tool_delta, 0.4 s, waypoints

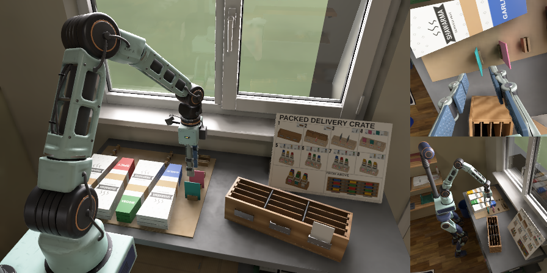R -49 677 839, 0 100 -1, 21 1 98, 41. Base. Camera 846, 0 55 84, 100 1 0

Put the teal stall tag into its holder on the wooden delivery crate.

R504501527499500500500 B500500500
